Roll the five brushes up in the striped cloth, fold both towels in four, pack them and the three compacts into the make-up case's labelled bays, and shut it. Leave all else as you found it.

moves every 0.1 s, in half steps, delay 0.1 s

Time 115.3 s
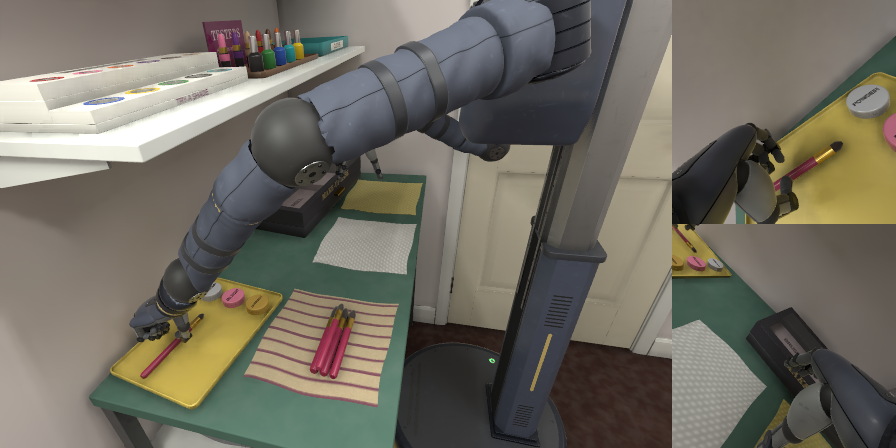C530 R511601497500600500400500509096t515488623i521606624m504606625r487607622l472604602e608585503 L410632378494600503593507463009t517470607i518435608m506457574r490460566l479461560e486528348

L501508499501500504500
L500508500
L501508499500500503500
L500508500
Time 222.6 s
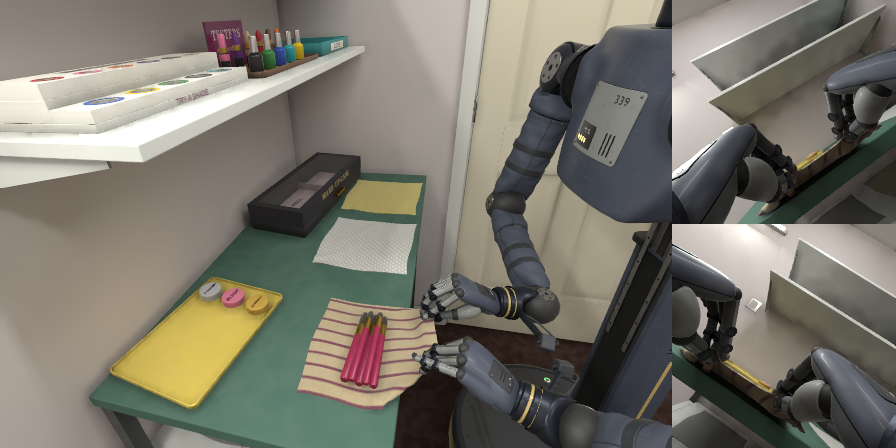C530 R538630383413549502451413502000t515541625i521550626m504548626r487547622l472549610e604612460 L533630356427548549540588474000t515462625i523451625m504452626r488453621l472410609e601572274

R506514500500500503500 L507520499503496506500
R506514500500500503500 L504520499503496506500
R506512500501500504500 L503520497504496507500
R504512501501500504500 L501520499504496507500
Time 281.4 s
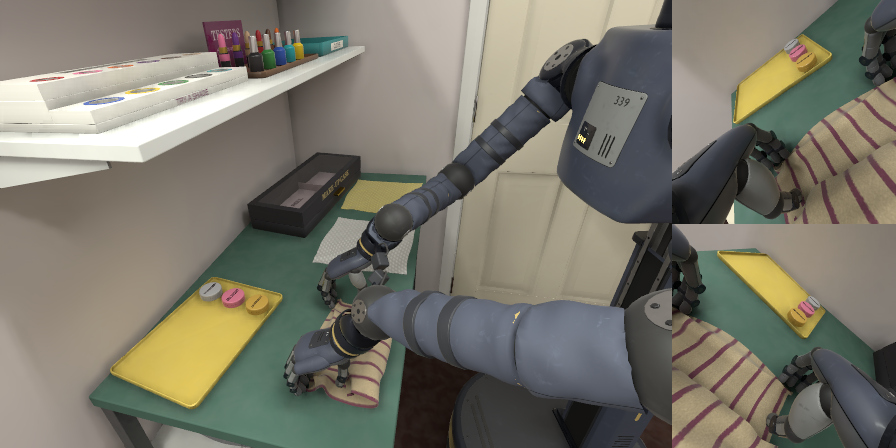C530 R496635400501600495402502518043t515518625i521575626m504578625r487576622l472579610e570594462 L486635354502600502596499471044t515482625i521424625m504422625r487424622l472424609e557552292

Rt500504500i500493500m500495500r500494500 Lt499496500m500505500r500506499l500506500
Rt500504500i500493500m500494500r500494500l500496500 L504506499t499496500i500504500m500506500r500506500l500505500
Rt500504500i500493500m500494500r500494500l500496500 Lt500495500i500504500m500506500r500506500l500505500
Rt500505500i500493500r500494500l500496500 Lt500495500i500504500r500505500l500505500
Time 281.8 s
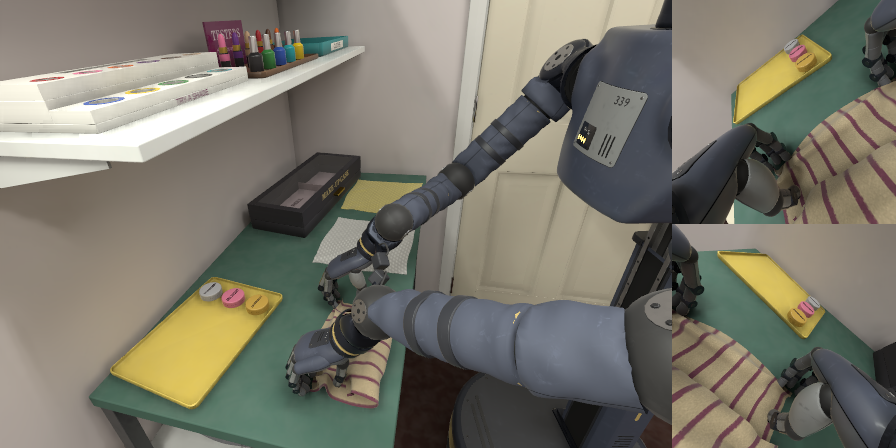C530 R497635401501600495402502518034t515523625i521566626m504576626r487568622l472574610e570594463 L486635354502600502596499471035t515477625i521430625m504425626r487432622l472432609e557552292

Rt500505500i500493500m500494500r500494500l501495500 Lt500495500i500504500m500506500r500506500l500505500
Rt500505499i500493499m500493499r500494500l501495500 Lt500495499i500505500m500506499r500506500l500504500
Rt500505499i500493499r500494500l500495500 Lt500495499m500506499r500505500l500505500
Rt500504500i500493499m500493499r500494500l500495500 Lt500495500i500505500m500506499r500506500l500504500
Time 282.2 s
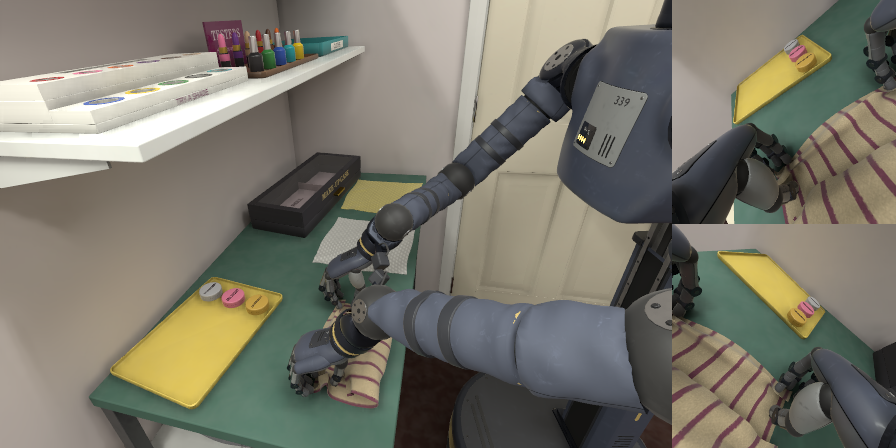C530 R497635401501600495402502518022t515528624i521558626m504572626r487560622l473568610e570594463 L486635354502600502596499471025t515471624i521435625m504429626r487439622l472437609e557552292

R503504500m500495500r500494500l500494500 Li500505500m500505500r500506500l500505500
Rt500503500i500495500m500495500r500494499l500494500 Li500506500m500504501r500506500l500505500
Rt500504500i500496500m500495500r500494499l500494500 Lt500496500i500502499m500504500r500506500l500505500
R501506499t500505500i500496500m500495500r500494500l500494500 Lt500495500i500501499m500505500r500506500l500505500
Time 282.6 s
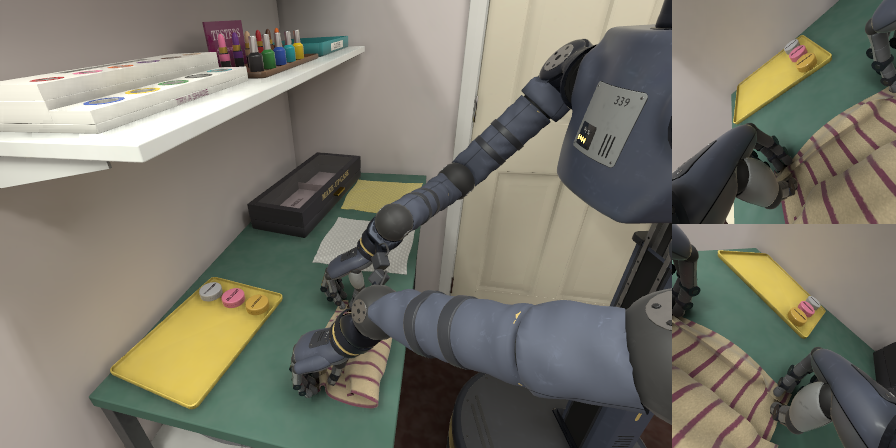C530 R497635401501600495402502518013t515532624i521552626m504568625r487553622l472561610e570594463 L486635354502600502596499471017t515468625i521436626m504436626r487446622l472444609e557552292

Ri500495499m500495500r500495500l500494500 Lt500495500m500506500r500506500l501505500
Rt500504500m500495500l500494500 Lt500495500m500501500r500505499l501505500
R504504499t500505500m500495500l500494500 Lt500495500
Rt500505500m500494500l500494499 Lt500495500
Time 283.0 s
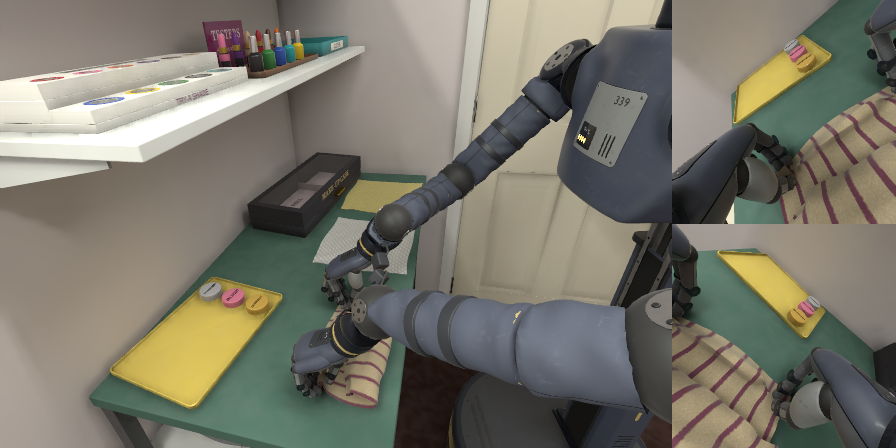C530 R497635401501600495402502518005t515536625i521547625m504564626r487548622l472554610e570594462 L486635354502600502596499471010t515462625i521437625m504437626r487452622l473449609e557552292

R503504500t500506500m500495500 Lt500494500l500501500
Rt500507500m500494500 Lt500493499
Rt500508499m500494499 L501504499t500493499
Rt500509499m500494500 Lt500493497i500503499m500502499r500489500l499493500
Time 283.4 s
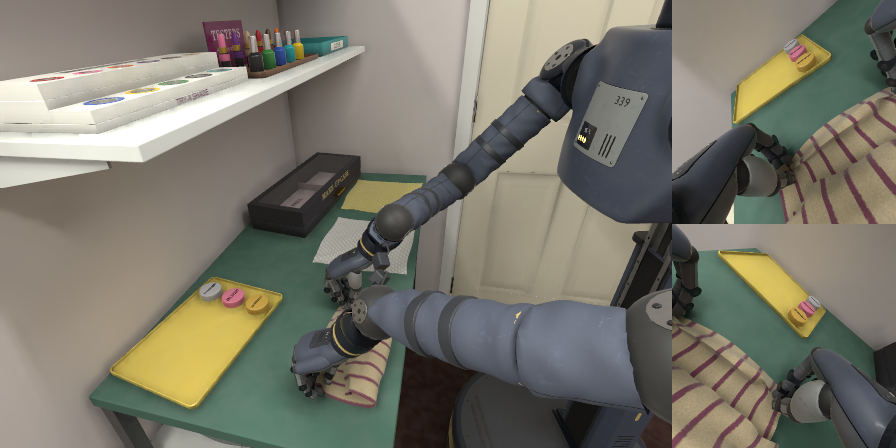C530 R497635400501600495402502518000t515539626i521549625m504558626r487547621l472549609e570594462 L486635354502600502596498471007t515458625i521436626m504436625r487453621l473451609e557552292

Rm500494499 Lt502483492i500510497m500505498l500489500
Rm500495500 L501506499t503474487i499515495m501508497
Rm500494499 Lt503474486i499515495m501509497
Rm500494499
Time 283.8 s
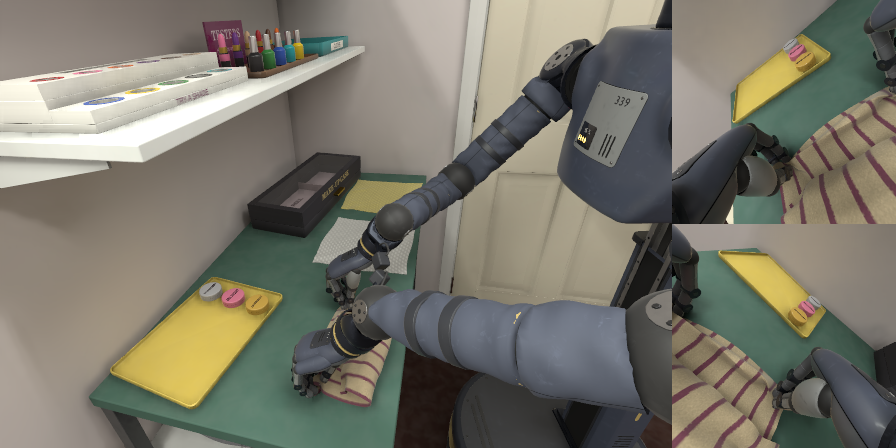C530 R497635400501600495402502518000t515540626i521550625m504553626r487547621l472549609e570594462 L486636354503600502596498471000t515450622i521438625m504440624r487443621l472440609e557552292

Rt501517495i499493498m500496498
R500504500t503529489i499487495m501494496
Rt504539481i498481491m501491494
R500504500t505536482m501491495
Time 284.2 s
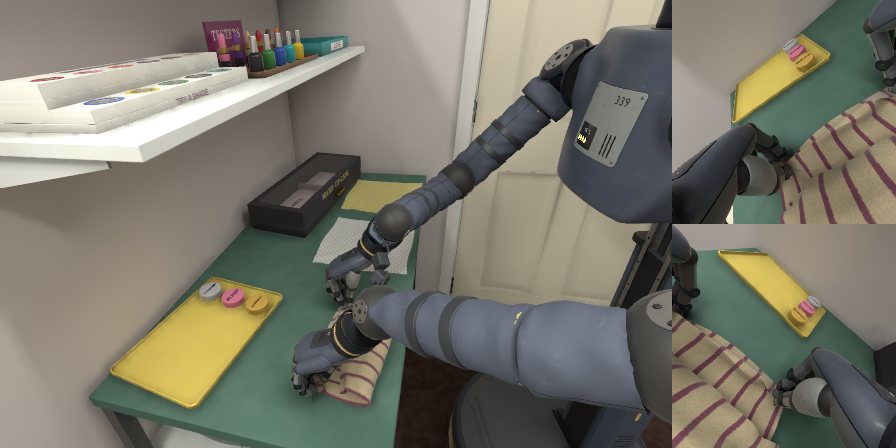C530 R497635400501600495402502518000t515544625i523550626m504553626r487547621l472549609e570594462 L486636354503600502596498471000t515450622i521438625m504440624r487442621l472440609e557552292

hold
R500504500
Rt506532484 L500502497
hold
R501504501 L500504497
hold
R501506501
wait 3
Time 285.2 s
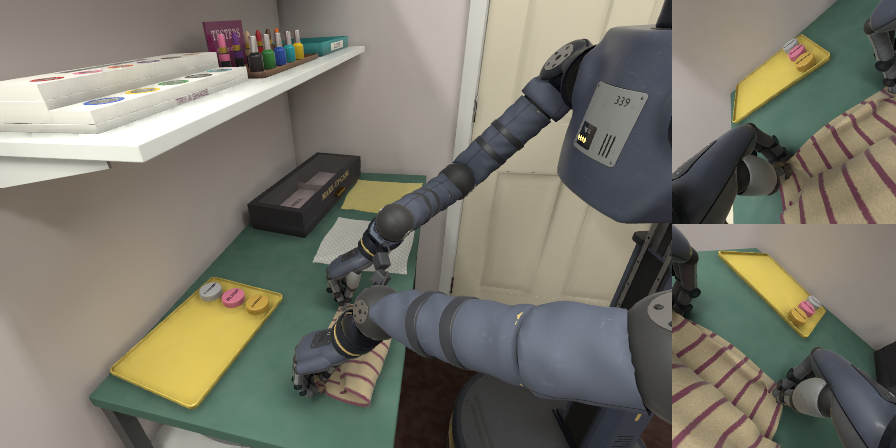C530 R497635400501600495402502518000t513548624i522551626m503553625r487547621l472549609e571594463 L487636354503600502596498471000t515449622i521438625m504440624r487442621l472440609e558552291

hold
R503506500
L501502496
hold
R503504500 L501504499
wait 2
L500502497
R500506500
hold
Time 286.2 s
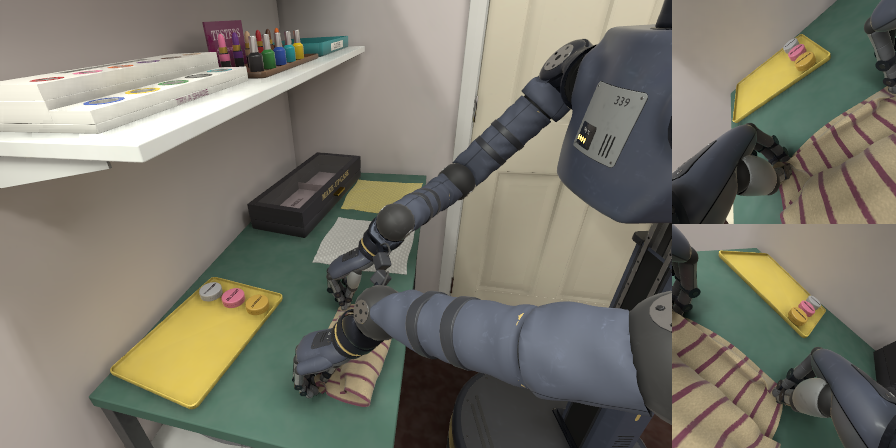C530 R497635400501600495402502518000t513548624i522551626m503553625r487547621l472549609e571594462 L487636353503600502596498471000t515449622i521438625m504440624r487442621l472440609e558552291

hold
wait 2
R503502500 L501500499
R503500500 L501496499
R503494500 L501492499
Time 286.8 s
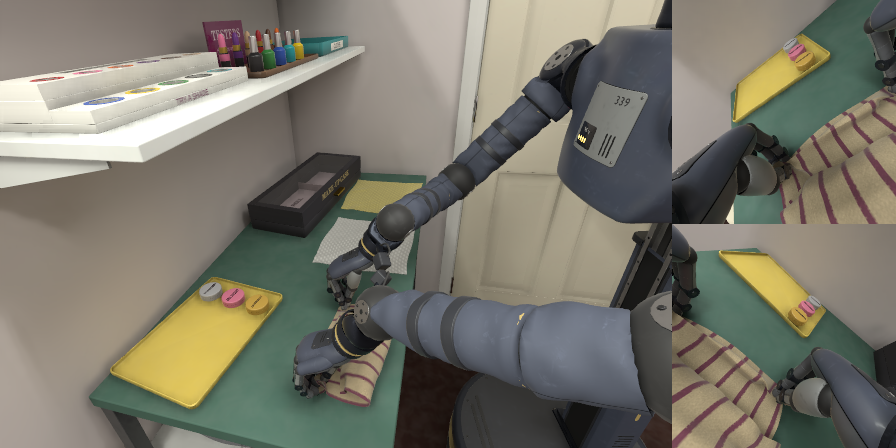C530 R498635400501600495402502518000t513548624i522551626m503553625r487547621l472549609e571594462 L487636353503600502596498471000t515449622i521438625m504440624r487442621l472440609e558552291

R503490500 L500488500
R503486500 L501486501
R503486500 L503486500
R501488499 L503488500
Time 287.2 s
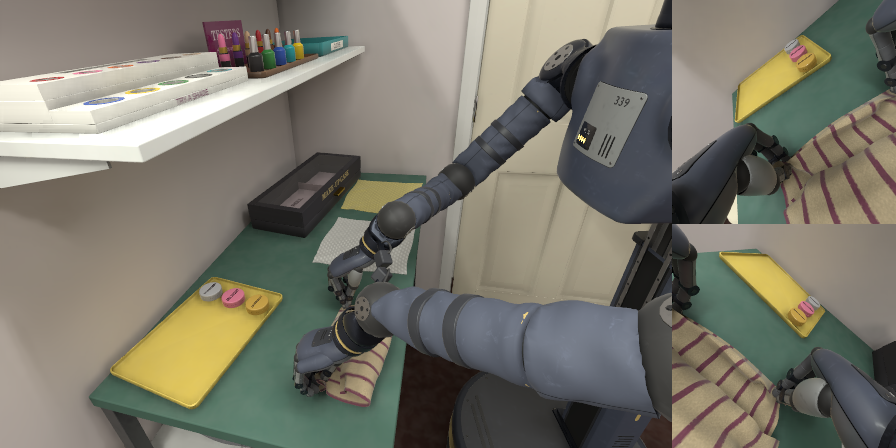C530 R498634400502600495402502518000t513548624i522551626m503553626r487547621l472549609e571594463 L487633353503600502596498471000t515449622i521438625m504440624r487442621l472440609e558551290

R501490499 L501490499
R501492499 L500492500
R500494500 L500494500
L500496500
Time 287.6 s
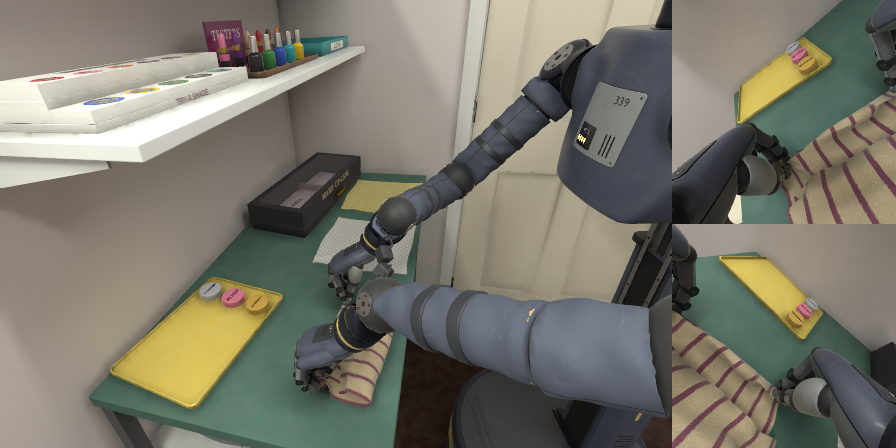C530 R498631400501600495402502518000t513548624i522551626m503553626r487547621l472549609e570594463 L488631353503600502596498471000t515449622i521438625m504440624r487442621l472440609e559550289

hold
hold
hold
R504496499500500503500 L501496499501500501500
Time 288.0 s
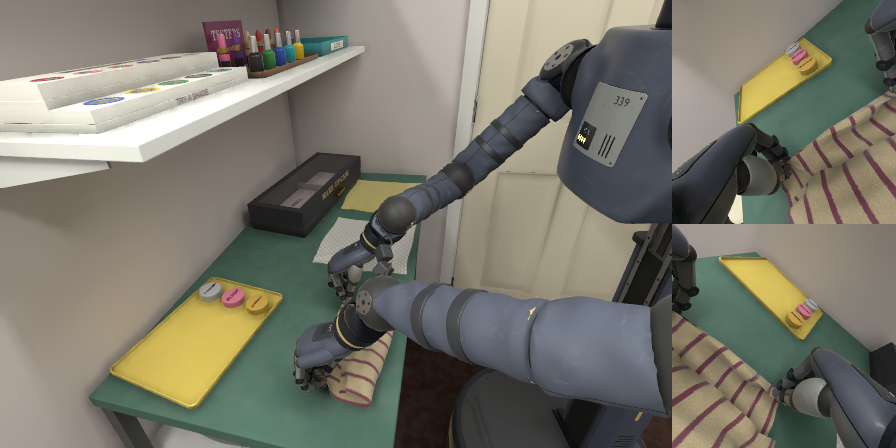C530 R498631400502600495402502518000t513548624i522551626m503553626r487547621l472549609e570594463 L488631353503600502596498471000t515449622i521438625m504440624r487442621l472440609e559550289

R507490499501502504500 L503492500501500504500
R513484499501502507500 L506490500501500507500
R516480496501500510500 L507490499503500508500
R516480496501500510500 L510490496503500508500
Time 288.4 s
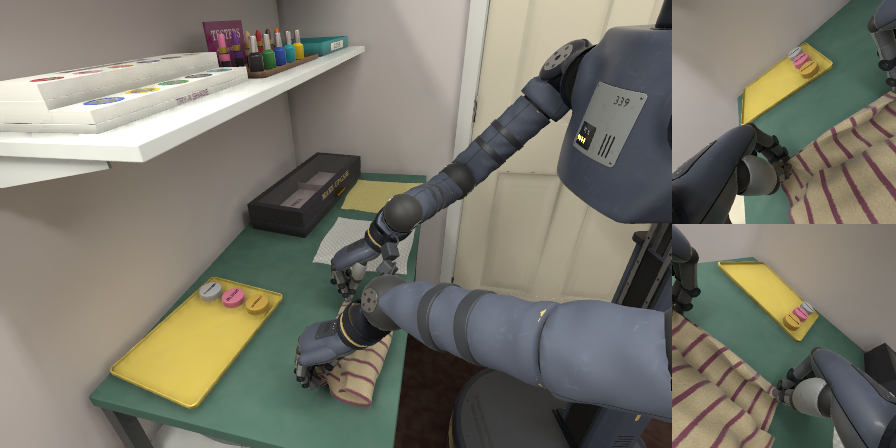C530 R500629399497600495402498519000t513548624i522551626m503553626r487547621l472549609e571594463 L488629353499600503596502471000t515449622i521438625m504440624r487442621l472440609e560550288

R516482496503500511500 L511490497503500511500
R518488496504502513500 L511492497504500513500
R520492494503502514500 L513494496504500513500
R520494494503500514500 L516496496506500514500
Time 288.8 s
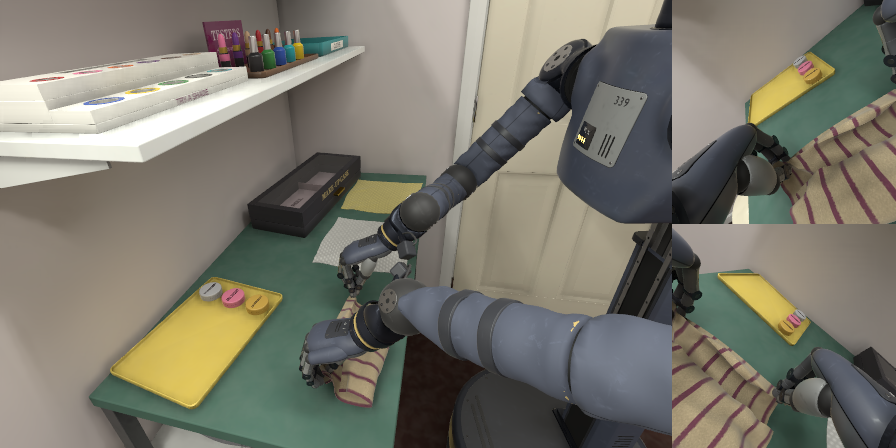C530 R503625398489599498403489520000t513548624i522551626m503553626r487547621l472549609e573596464 L490628352491599506595510471000t515449622i521438625m504440624r487442621l472440609e564551284

R520494494503500517500 L517496494506500517500
R524496493504502518500 L520498494506502520500
R525496491503502520500e513508507 L521500493506502520500
R525498491504500521500 L523500494506502520500
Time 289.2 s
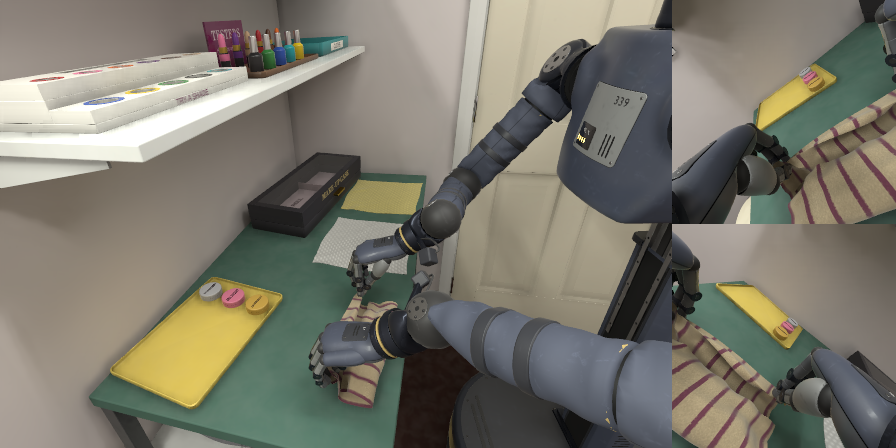C530 R508624397474597500405474520000t513548624i522551626m503553625r487547621l472549609e576598465 L494627351477597510592525471000t515449622i521438625m504440624r487442621l472440609e573556279

R525500494504500521500 L523500494507502521500
R527502493504500521500 L521502493507504521500
R524504493504502521500 L520502494507504521500
R524506493503502523500 L517504494507502521500e537524491
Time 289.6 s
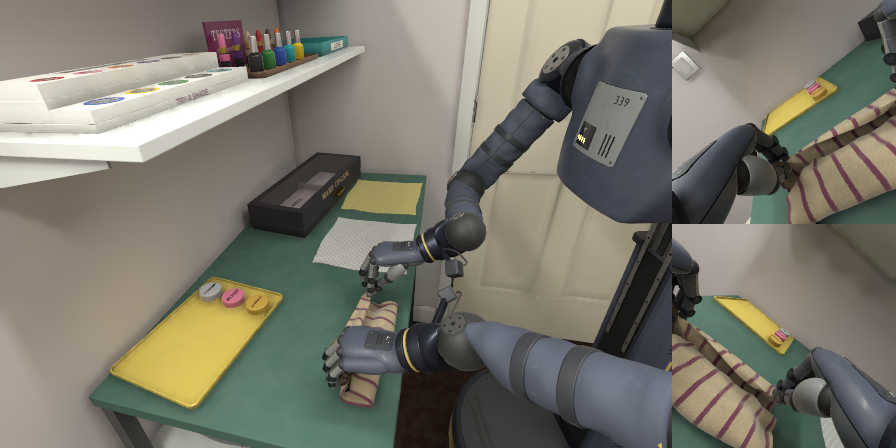C530 R513624395459591504411459519000t513548624i522551626m503553625r487547621l472549609e580601466 L498627350462591516587541471000t515449622i521438625m504440624r487442621l472440609e582561276

R524510493503500523500 L516506496509502523500e534524494
R523512494506500523500 L514506494509502523500e537528497
R521514493506502523500 L516508496507504521500
R521514493504502521500 L516508496507504521500
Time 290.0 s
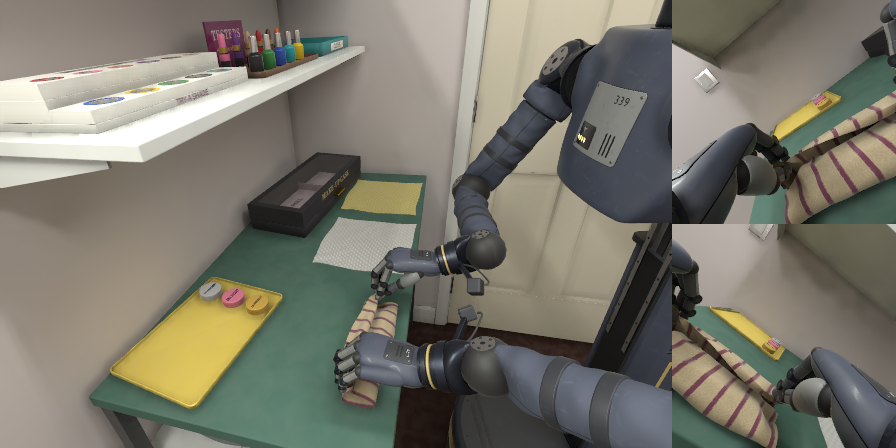C530 R517625394446584507418446518000t513548624i522551626m503553625r487547621l472549609e583602466 L500627349450584521580554472000t515449622i521438625m504440624r487442621l472440609e588565275

R521512493504502521500 L514508494507502521500
R518512496503500520500 L513506496509500520500
R517512497503500517500 L513504499507502518500
R513510499503500514500 L510504499504502513500
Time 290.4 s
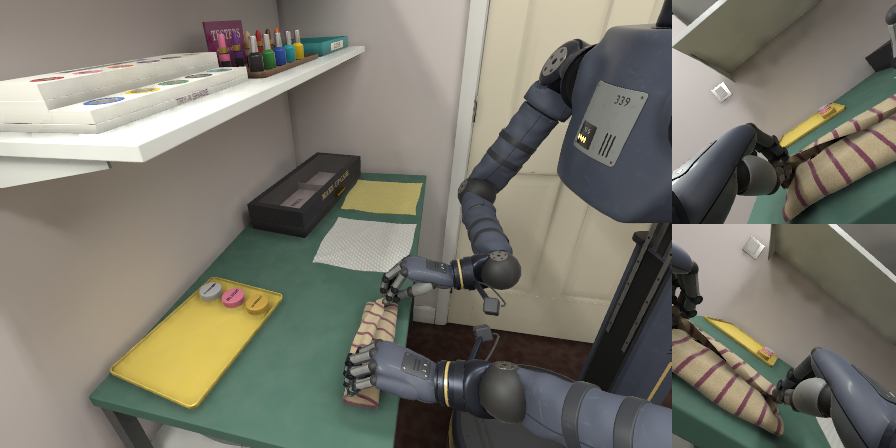C530 R521628393433574509428432517000t513548624i522551626m503553625r487547621l472549609e586605464 L503629348438574527569567475000t515449622i521438625m504440624r487442621l472440609e596572275

R508506497501500510500 L506504500503500508500
R504504499
hold
R500500500
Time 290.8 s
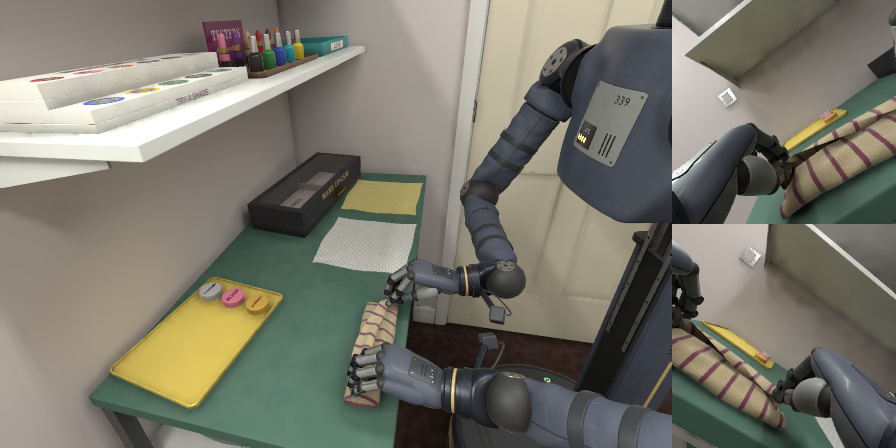C530 R522629393430570510431429516000t513548624i522551626m503553625r487547621l472549609e587605464 L504629348435571528567570475000t515449622i521438625m504440624r487442621l472440609e597573276

hold
hold
R503500500501500501500 L504500499500500503500
R507502499501502504500e497500497 L508500497501500504500
R510504499500502506500 L513504496503500506500
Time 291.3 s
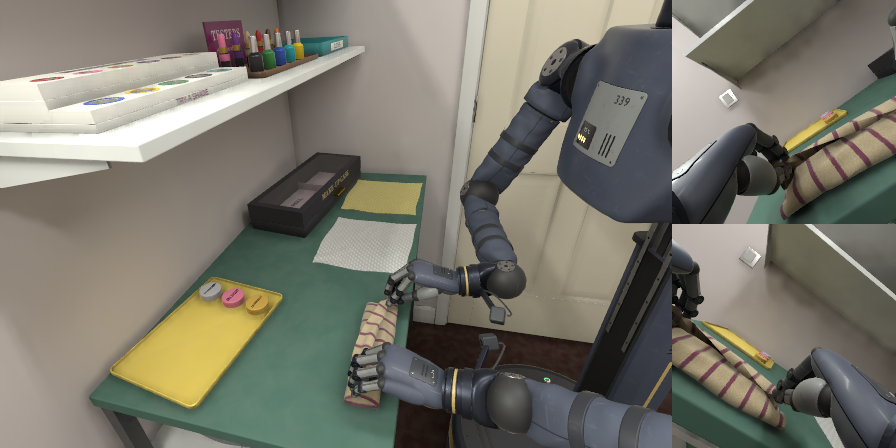C530 R522629393429570510432429516000t513548624i522551626m503553625r487547621l472549609e587605463 L504629348435570528566571475000t515449622i521438625m504440624r487442621l472440609e597573276

R511504497501500507500 L513504496503500506500
R514508497501500507500 L513506496503500506500
R513508499501500507500 L513506496503500506500
R510508499 L511506497503500506500
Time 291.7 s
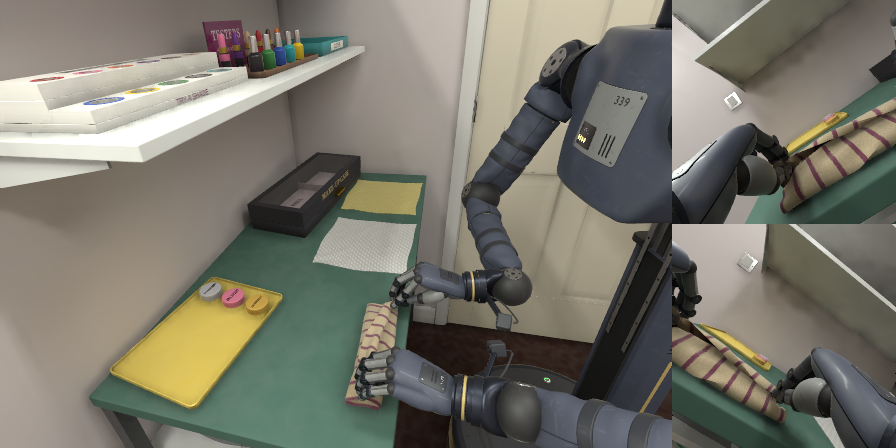C530 R525630392426566511435425516000t513548624i522551626m503553625r487547621l472549609e588606462 L507630347432567529563574477000t515449622i521438625m504440624r487442621l472440609e599574275

R507508499500500503500 L510506499501500504500
R507506499500500503500 L507506499
R504504499 L506504500500500503500
hold
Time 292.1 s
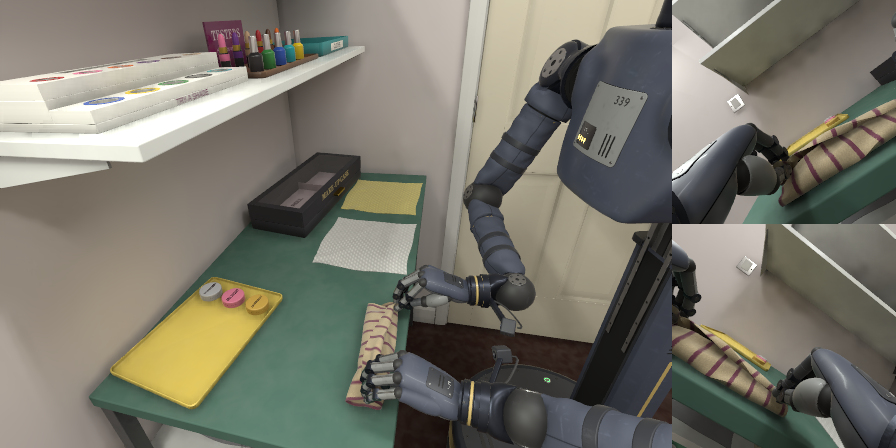C530 R526631392424564511437424515000t513548624i522551626m503553625r487547621l472549609e589606462 L509631346430565530561576478000t515449622i521438625m504440624r487442621l472440609e600574275

hold
L500502500
hold
hold
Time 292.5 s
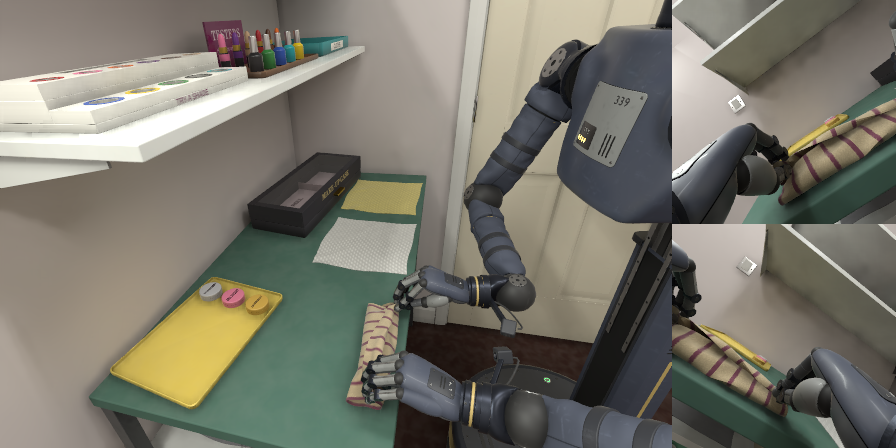C530 R526632391424564511437424516000t513548624i522551626m503553625r487547621l472549609e589607462 L509631346429564530560577478000t515449622i521438625m504440624r487442621l472440609e600575276

hold
R501500501
hold
hold
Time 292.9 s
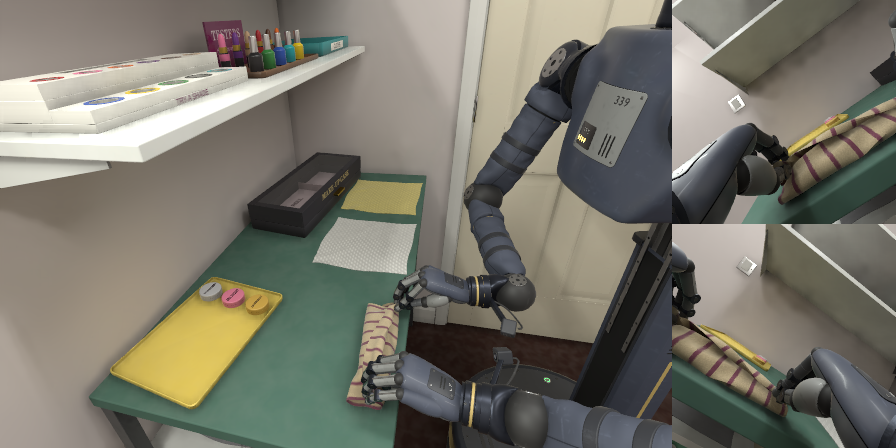C530 R526632392424564511437424516000t513548624i522551626m503553625r487547621l472549609e589607462 L509631346429564530560577478000t515449622i521438625m504440624r487442621l472440609e600575276

hold
hold
hold
hold
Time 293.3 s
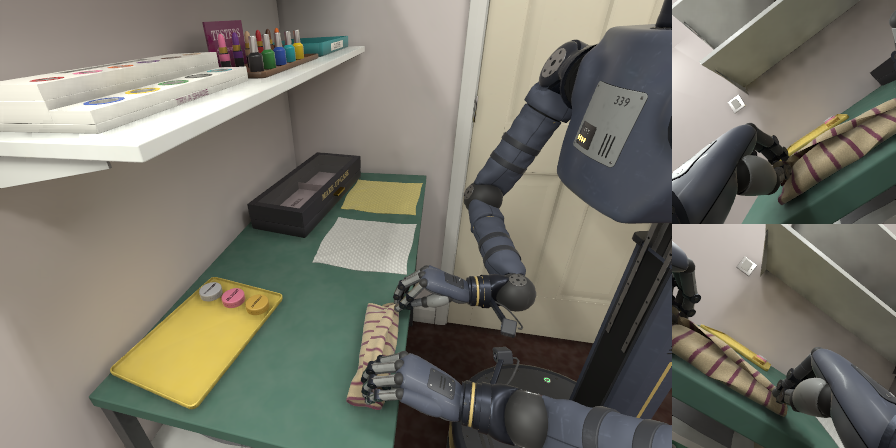C530 R526632392424564511437424516000t513548624i522551626m503553625r487547621l472549609e589607462 L509631346429564530560577478000t515449622i521438625m504440624r487442621l472440609e600575276

Rt505527487i498483492m501493496r500501500l500502501 Lt503483490i499513495m500505498r500499500
Rt503508496i499498499m501501499r500508501l499509501 Lt501499498i500506498m500500499r500495501l500496500
Rt502485501i500510500m501511500r499515501l500515501 Lt500518502i500498500m500495501r500491500l500492500
Rt502478501i500513500m501512500r500517500l500518500 Lt500524503i500495501m500493501r500491500l500492500
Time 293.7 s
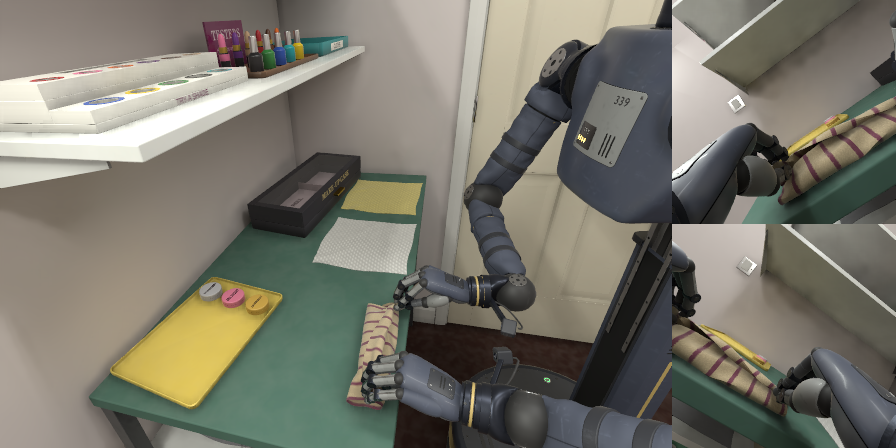C530 R526632392424564511437424516000t514548624i521554627m503554625r487551622l471554610e589607462 L509631346429564530560577478000t515450621i521438625m504440624r487440622l472438609e600575276

Rt502479500i500513499m501514500r501512500l501511500 Lt500526503i500493501m500493502l500494500
Rt500486499m500507500r501508499l501507499 Lt500516502i500496501m500496501l500497500
Rt500495499m500503500 Lt500506500m500499500
Rr500502500
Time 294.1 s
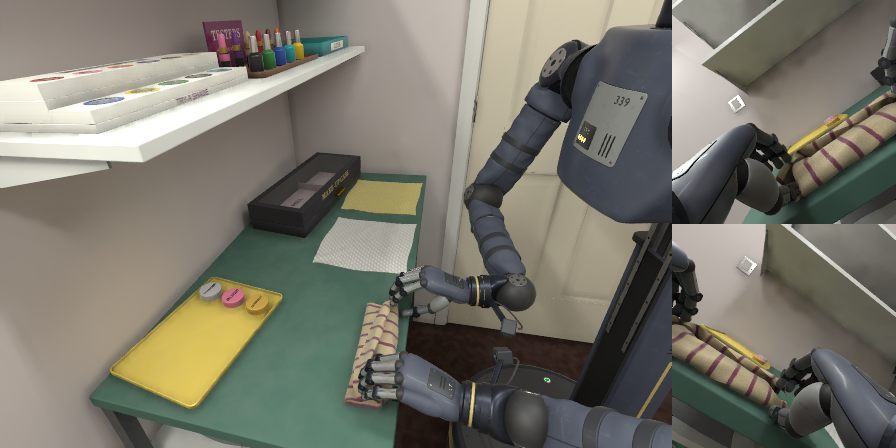C530 R526632392424564511437424515026t515526624i521567625m504568625r488567622l472568609e589607462 L509631346429564530560577478028t515475625i521433626m504433626r487432621l472431609e600575276

Rm500499500l500501500 Lt500499500
R501500499t500501501 L503500500t500499500
hold
R504500499 L504500499t500499500
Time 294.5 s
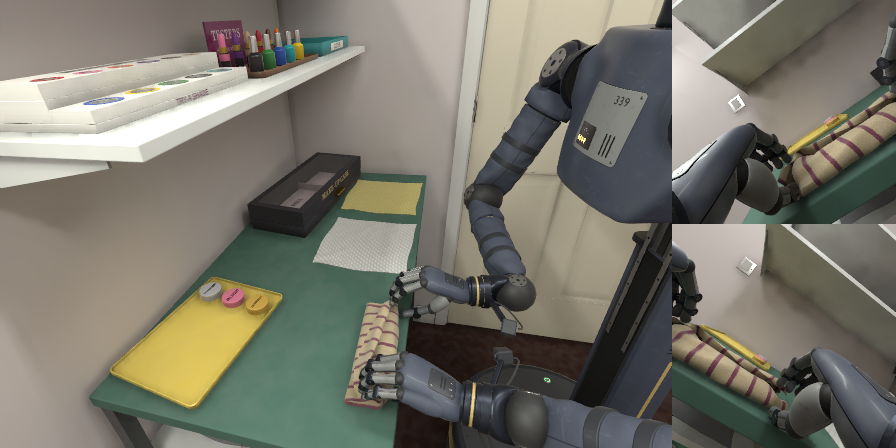C530 R526632391424564511437424516026t515526624i521567625m504567625r488568622l472570609e589607462 L509631346429564530560577478027t515475624i521433626m504433625r487432621l472431609e600575276

R504502499 L504500499
R504502499 L504502499
R507500499 L507502499
R514500497 L513500496
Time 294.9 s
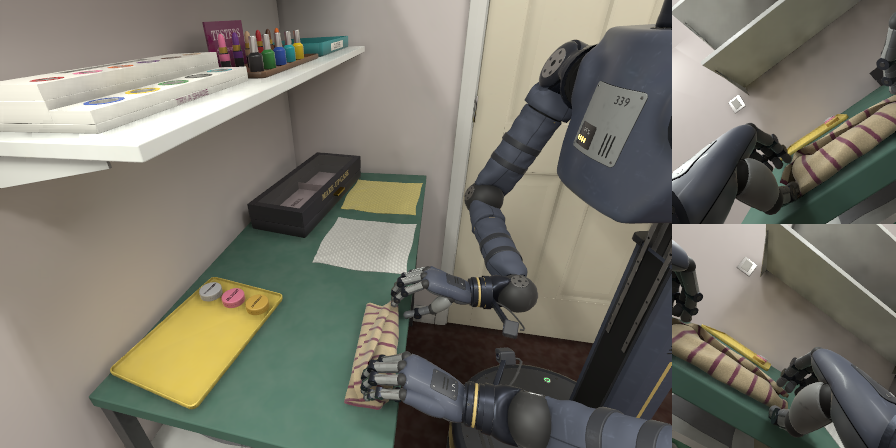C530 R527632391424564511437424516026t515527625i521567625m504567625r488568622l472570609e590607461 L510631346429564530560577478026t515474624i521433626m504433625r487432621l472431609e600575275

R517500497 L517498494
R517498494 L518500493
R517498494 L518500493
R516500496 L517498494
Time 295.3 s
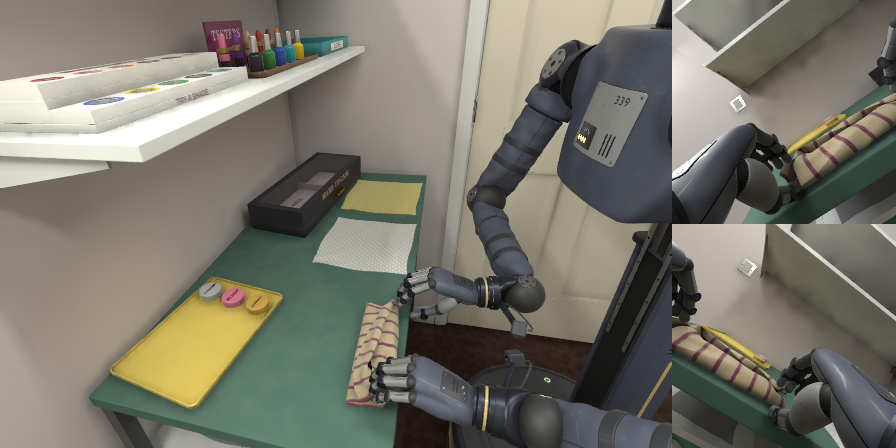C530 R531632390424564511437424516026t515527625i521567625m504567625r488568622l472570609e591607461 L514631345429564530560577478026t515474624i521433626m504433625r487432621l472431609e602573274

R511492497499500496500 L513492496497500494500
R503480497499500487500 L504482501494500486500
R494472500497500480500e487494507 L499472504494500480500
R492470500496498476500e484492507 L496468504491502477500
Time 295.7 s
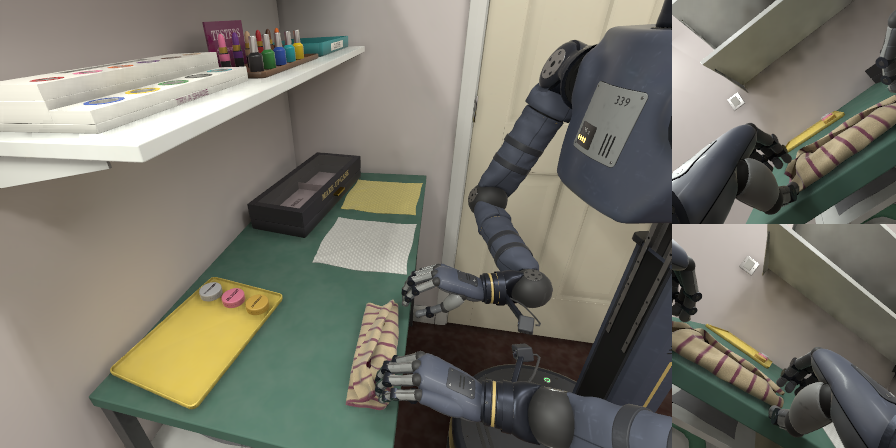C530 R532629389428569511433428516026t515527625i521567625m504567625r488568622l472570609e592608461 L516629344434570528565572476026t515474624i521433626m504433625r487432621l472431609e603570272

R492468500496498476500e487494504 L494468503491502477500
R493468499497500477500e489496500 L496470504491502477500
R487474501494500475500e487494499 L493474507491500475500
R475480503490498470500 L483478511491498472500
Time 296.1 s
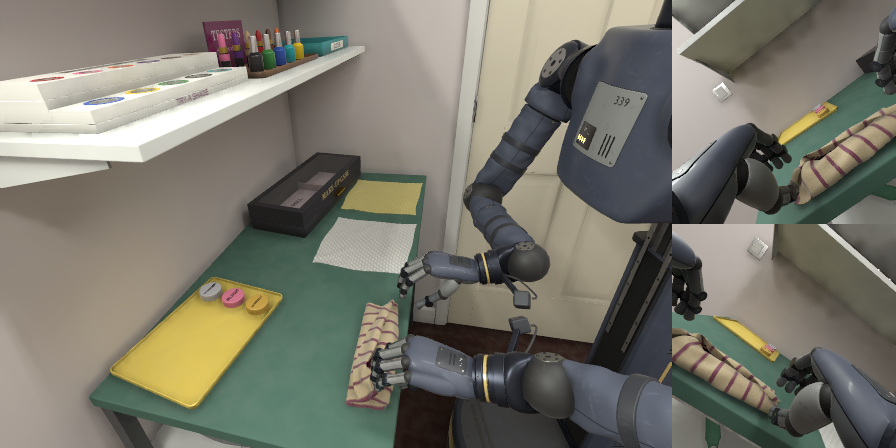C530 R531623389444582507419444518026t515527625i521567625m504567625r488568622l472570609e589606462 L515623345449583523578556471026t515474624i521433626m504433625r487432621l472431609e600560268

R466484506489498466500 L473484516491498466500
R463484506489498466500 L470486519490500465500
R465484504489498466500 L472486517490500465500e438470512
R466486503489496466500 L473488516491498463500e436470516
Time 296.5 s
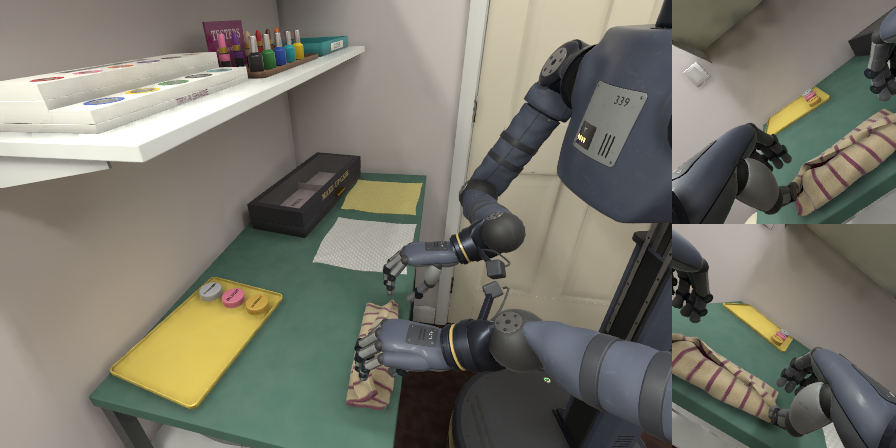C530 R525620390463593500409464521026t515527625i521567625m504567625r488568622l472570609e586605462 L510620348467593518588537469026t515474624i521433626m504433625r487432621l472430609e593557269

R472488503490496473500 L480490511493498470500e451480516
L492494509e475488509
Le493496501
hold
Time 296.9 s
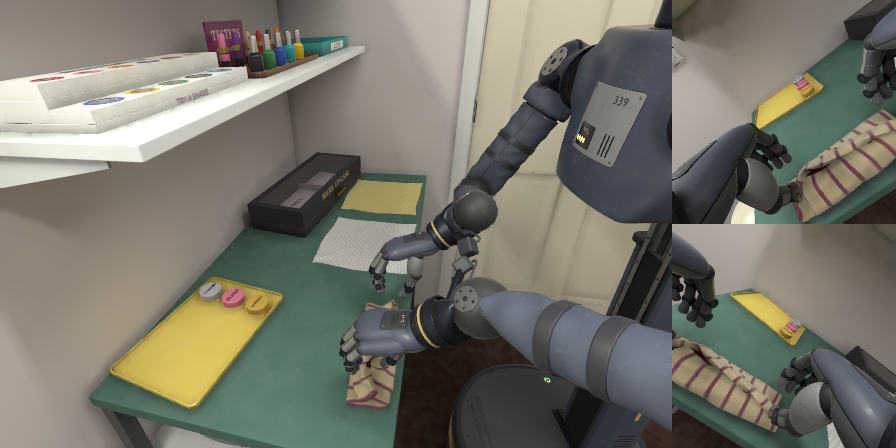C530 R521619390478597494404480520026t515527625i521567625m504567625r488568622l472570609e582603461 L507619350483598513593521468026t515474624i521433626m504433625r487432621l472430609e582552272

hold
R499500501497502497500t500498500i500502500m500502500r500502500l500502500 L494500503500500494500t500505500i500495500m500495500r500495500l500495500
R496502504496502493500 L490502507500500486500
R494504503494502489500 L487504510500500480500
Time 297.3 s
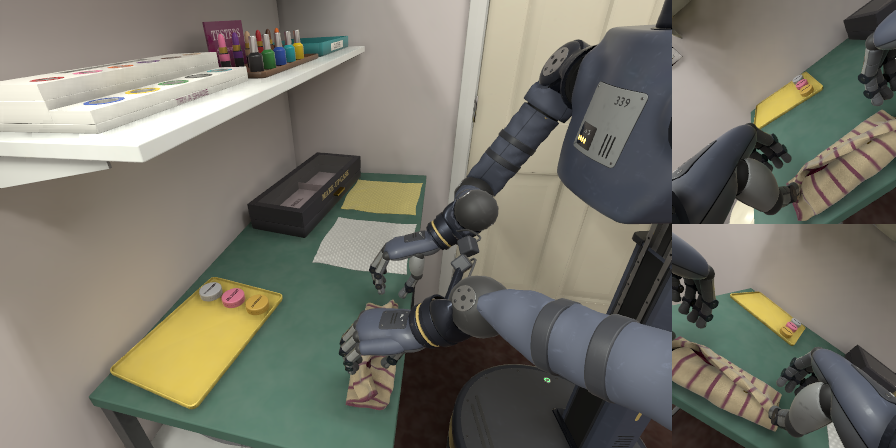C530 R521619390479597493404481521027t515526625i521568625m504568625r487569622l472571609e582603460 L507619350486598513593518468030t515476624i521431626m504431625r487430621l472428609e582552272

R494506503493502487500 L486504511498500476500l500498500
R494504503491502486500 L483504514498500473500
R494504506491500486500 L485504516498500473500
R494504506491500489500 L486504514500498477500
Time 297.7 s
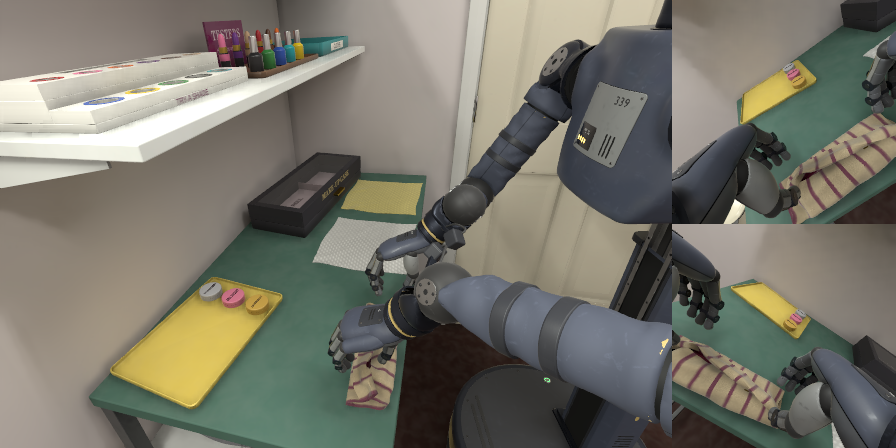C530 R520620391488599488403491523030t515525625i521569625m504569625r487570622l472572609e582603460 L505620353504599513595501468036t515479624i521428626m504428625r487427621l472425609e574551276

R496504504493502490500 L489504511500498480500
R497504503496502493500 L492502509500500483500
R497502500497500494500 L493500504500500489500
L496500501
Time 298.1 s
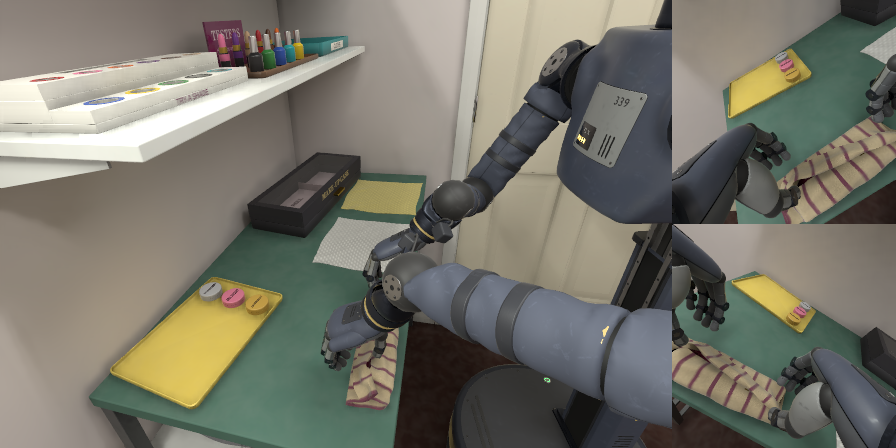C530 R519621391495598483403499524030t515525625i521569625m504569625r487570622l472572609e583603460 L503620355517598513594487469036t515479624i521428626m504428625r487427621l472425609e568550281

hold
hold
hold
R501506501e497496506 L501504501500500503500
R503512503 L503510500501500504500
